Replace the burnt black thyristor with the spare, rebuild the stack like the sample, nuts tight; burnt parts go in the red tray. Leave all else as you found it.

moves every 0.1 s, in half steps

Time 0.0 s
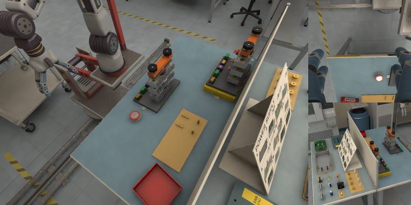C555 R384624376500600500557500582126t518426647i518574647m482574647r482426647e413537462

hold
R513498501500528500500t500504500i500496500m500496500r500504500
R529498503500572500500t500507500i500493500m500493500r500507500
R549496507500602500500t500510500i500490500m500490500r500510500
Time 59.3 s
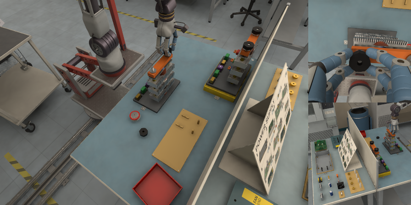C555 R501623411500600500458500409021t519481646i518519645m482519645r482481646e422537457

R500500500500380500500t500532482i500457473m500457473r500543473
R500498500500374500500t500528484m500461475
R500498500498372499500t499524486i500462476m500463477r500539476
R499498502500372500500t498522488i500464478m500465479r500536478
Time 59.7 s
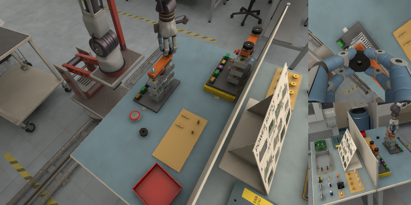C555 R501623411500600500541500409012t520488644i518515645m482514644r482484645e422537457

R499498502500372500500t498521489i500465480m500467481r500535480
R500498500500372500500t498520489i500466480r500534480
R500498500501372498500t499520490i500467481m500468482r500534481
R500498500502372501500r500533481
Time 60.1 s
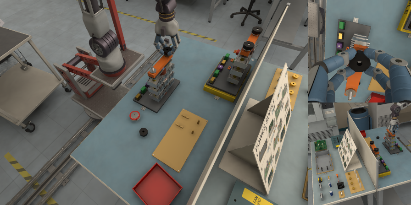C555 R501623411500600499597500475012t520487644i518515645m482515644r482484645e422537458

R500498500502372501500
R500498500500372500500t498519490i500468482r500533482
R499498502500372500500t498519491i500468483m500469484r500532483
R500498500500372500500t498518491i500469483m500470484
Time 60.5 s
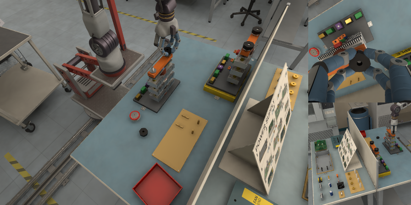C555 R501623411500600500580500560012t519487644i518515645m482515644r482484645e422537458

R500498500500372500500r501531483
R498498499500372500500t499518491i501470484m501471484
R500498500500372500500t499517492i501471485m501472485r501530484
R500498500500372500500i501471485m501472485r501529485
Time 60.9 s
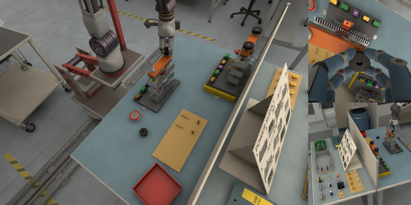C555 R501623411500600500503500600012t520487644i518515645m482514645r482484645e422537458

R500498500500372500500i501471485m501473486r501529485
R500498500500376500500t498516492i501472486m501473486r501529485
R500494500500414500500i501472486m501473486r501529485
R500486500500460500500
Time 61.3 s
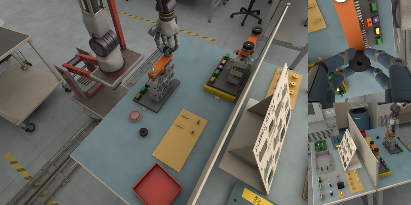C555 R501622411500600500430500572013t519487644i518515645m482515645r482484645e422537458

R500474500
R500468500i501471485m501473486r501529485
R500476500
R500490500
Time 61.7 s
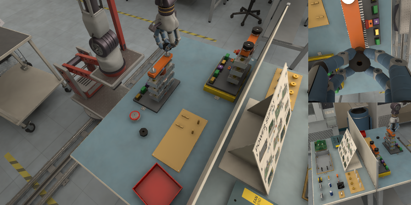C555 R501617411500600500427500569013t519487644i518515645m482515645r482484645e421537458

hold
hold
R517498496500546500500
R535500488500594500500
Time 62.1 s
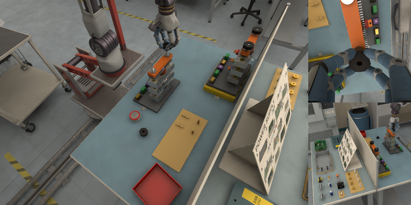C555 R502616411500600500435500576013t519487644i518515645m482515645r482484645e422537458

R562518480500618500500i501471485m501473485r501529485
R577538475500618500500i501471485m501473485r501529485
R581564476500618500500i501471485m501473485r501529485
R571580479500620500500i501471485m501472486r501529485
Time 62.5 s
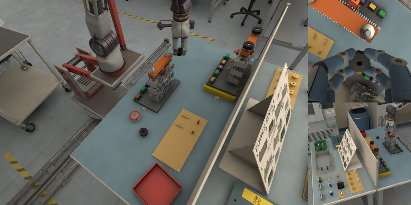C555 R516623406500600500512500599013t519487644i518515645m482515645r482484645e435540451

R557594482500620500500i501471485m501472486r501529485
R545600484500620500500i501471485m501472486r501529485
R534602490498618499500i501472485m501472485r501529484
R527606491500618500500i501472485m501472485r501529484
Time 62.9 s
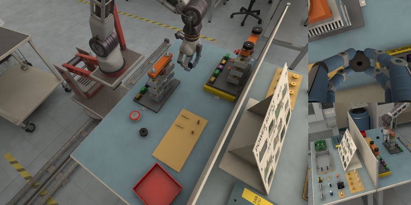C555 R526644403499600500582501558013t519487644i518515645m482515645r482484645e449545444

R519608495501620498500i501472486m501473486r501529485
R515610495499620497500i501471485m501472485r501529485
R510608497498618499500i501471485m501472485r501529485
R505604498500612500500i501472485m501472485r501529484
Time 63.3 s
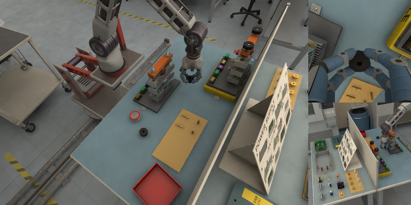C555 R529666402500600500598500478013t519487644i518515645m482515645r482484645e460551439

R503590499500580500500i502472486m502472486r502529485
R500570500500542500500t499512495i501478490m501479490r501523490
R500546500500516500500t500504498i500492497m500492497r500508497
R500528500t500499500i500500501m500500501r500500501
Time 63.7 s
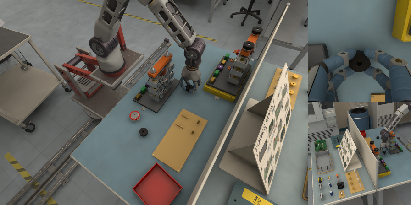C555 R530680401499600500582501443013t519487645i518515645m482515645r482484645e468556435

R500514500i500501500m500501500r500500499
R500508500t499500500r500500499
Rt499500499i500501499m500501499r500500499
Rt499498500i500502500m500503500r500498500
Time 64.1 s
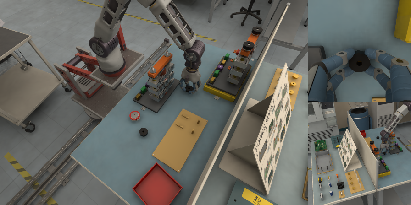C555 R530683401500600500582500442017t519484645i518517645m482517645r482482645e469557434

Rt500492501i500508501m500508501r500493501
R500500500t499487501i500512501m500511501r500489501
Rt499488501i500509501m500510501r500492501
Rt500494501i500504501m500505501
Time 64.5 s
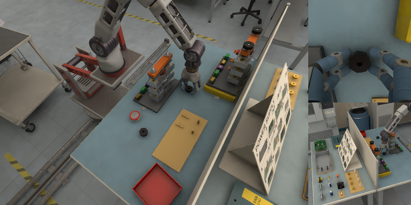C555 R529683401500600500582501443038t518473646i518527646m482526646r482473646e469557434

R500496500t500499501
R500480500
R500458500t500498500i500503500m500503500r500497500
R498420499t500494500i500507500m500506500r500493500
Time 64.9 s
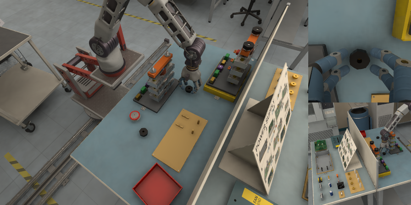C555 R529679401500600500582500443040t518472647i518528647m482528647r482472646e467555435

R496388500t500491500i500510500m500510500r500490500
R491366501t500489500i500511500m500511500r500489500
R486364499500500500500
R475362497
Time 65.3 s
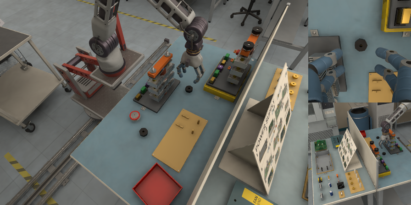C555 R528654401500600500582500443063t518460647i518539647m482539647r482461646e454547441

R467364497t500499500
R454370497
R442376494
R424388491
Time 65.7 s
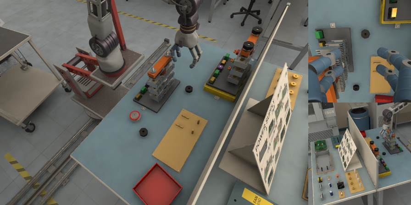C555 R519627401500600500582500443065t518459647i518540647m482541647r482459646e440541447

R407404491
R392442491
R390482490
R419532491
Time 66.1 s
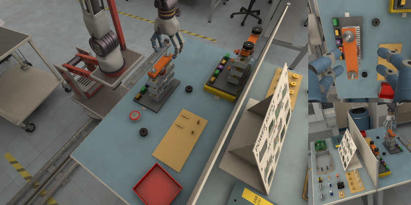C555 R498614399501600500582500442065t518459647i518540647m482541647r482459646e423537455

R457568496
R486596499
R496602500
R501598498
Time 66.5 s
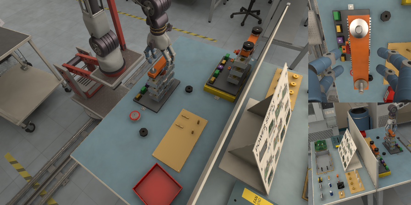C555 R492631399500600500582500443065t518459647i518540647m482541647r482459646e423537455

R500584500t500502500i500498500m500498500r500502500
R500558500t500503500i500496500m500496500r500504500
R502536501t500512499i500483498m500483498r500517498
R500514500t500502500i500498500m500498500r500502500
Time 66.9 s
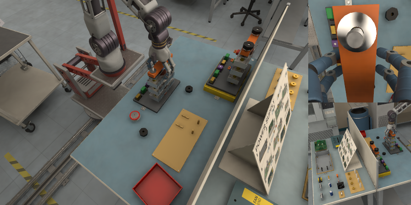C555 R492644399500600500582500443057t519463646i518536647m482536646r482464646e427538451

Rt500503500i500498500m500498500r500503500
Rt500509499i500487498m500487498r500513499
Rt500525494i500464489m500465489r500534490
Rt500537485i500448474m500448475r500550476
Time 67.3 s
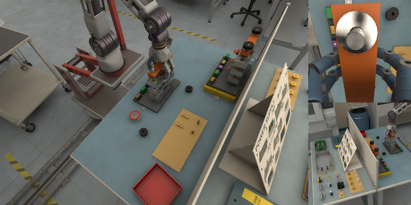C555 R492644399500600500582500443051t519467646i518533647m482534646r482467646e427538451

Rt499539483i500446471m500446471r500553472
Rt499536484i500449473m500449474r500550474
Rt499534486i500451475m500451476r500548477
Rt500532487i500452477m500453478r500546479
Rt500531488i500453478m500454479r500544480
Rt500531489i500454479m500455480r500544481
R500500500t499530489r500543481
R502496501
R502490501
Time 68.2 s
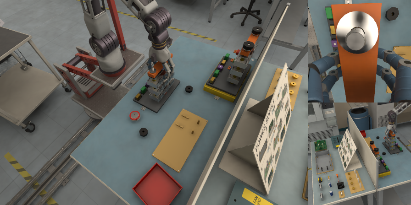C555 R492644399500600500582500443049t519468646i518533646m482533646r482468646e427538451

R500480500
R500464500
R500444500
R500428500
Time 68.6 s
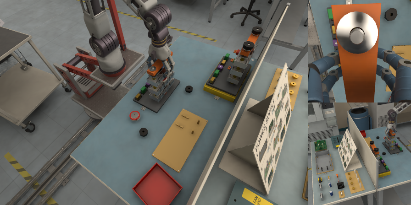C555 R492640399500600500582500443049t519468646i518533646m482533646r482468646e426538453

R500408500
R500404500
R500410500
R500424500
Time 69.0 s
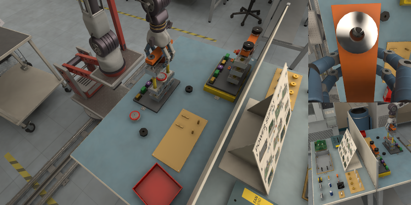C555 R492624399500600500582500443049t519468646i518533646m482533646r482468646e421537456

R500432500
R500448500
R500466500
R500480500
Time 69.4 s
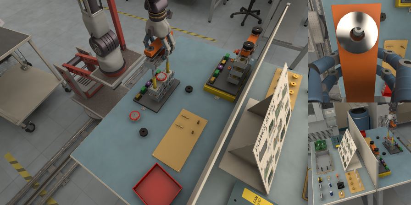C555 R492614399500600500582500442049t519468646i518533646m482533646r482468646e420537457

R500486500
hold
hold
R504486506
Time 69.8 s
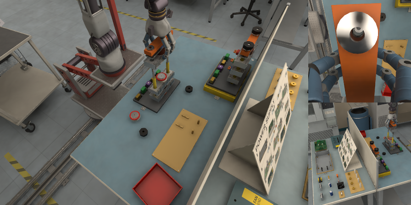C555 R492614399500600500582500442049t519468646i518533646m482533646r482468646e420537457

R513482512
R527480524
R542480536
R556484553
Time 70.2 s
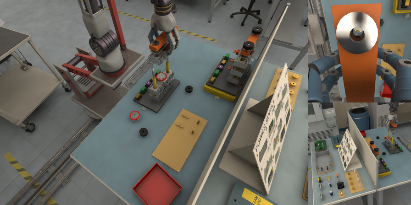C555 R499612404500600500582500442049t519468646i518533646m482533646r482468646e421537457

R567486564
R575492571
R579498572
R581508573
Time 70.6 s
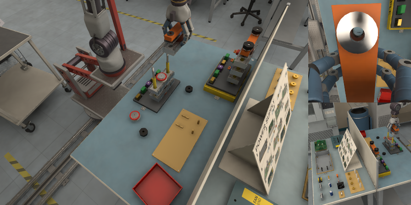C555 R515613418499600500582500442049t519468646i518533646m482533646r482468646e428538456

R579518571
R574532568
R570546562
R558562554
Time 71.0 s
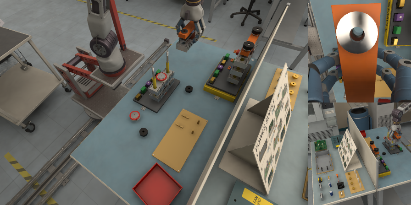C555 R530622431499600500582500442049t519468646i518533646m482533646r482468646e439540456

R549576543
R533588530
R522596520
R508600507
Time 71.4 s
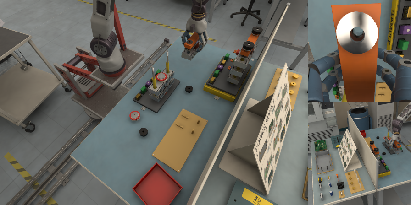C555 R537642437500600500582500442049t519468646i518533646m482533646r482468646e450544455

R501600503
R498600499
R498598499
R498590499
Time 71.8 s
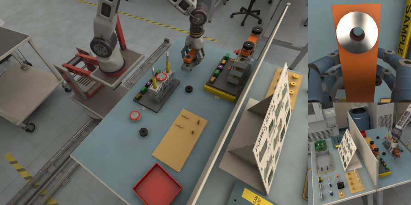C555 R537665438500600500582500443049t519468646i518533646m482533646r482468646e460548454

R498578499
R498560499
R498542499
R498524499
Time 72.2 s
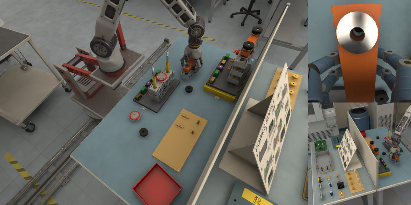C555 R537678437500600500582500443049t519468646i518533646m482533646r482468646e468552452

R498522499t500523493i500464487m500465487r500534488
R500512500t500508499i500487498m500487498r500512498
R500500500t500499500i500500501m500500501r500500501
Ri500501500m500501500r500499500
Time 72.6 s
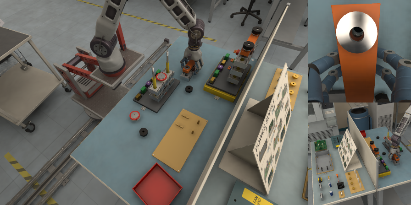C555 R537680437500600500582500443053t519465646i518535647m482535647r482466646e470553452

hold
Rt500500499i500500499m500500499
R498500499t500498500i500502500m500502500r500498500
Rt500497500i500502500m500502500
R500498500i500502500m500502500r500497500
Rt499497500i500501500
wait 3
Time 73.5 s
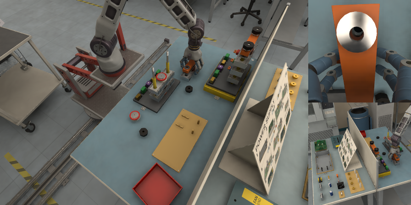C555 R537680437500600500582500443059t518462646i518537647m482538646r482463646e469553452

R499492502
R499478502t500498500i500502500m500502500r500497500
R500450500t500496501i500504500m500503500r500496501
R501424498t500497501
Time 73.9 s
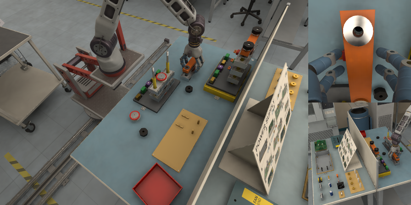C555 R537673437500600500582500443064t518460646i518539647m482539646r482460646e467551452

R498396499
R497380497502500501500
R487370488503500503500
R477372478502500505500
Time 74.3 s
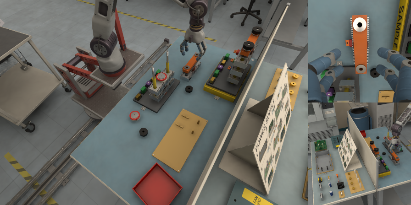C555 R535649436499600501582501443066t518459647i518541647m482540646r482459647e455545454

R459378462503500508500
R444390447505500509500
R430408433507500509500
R418424424506500511500
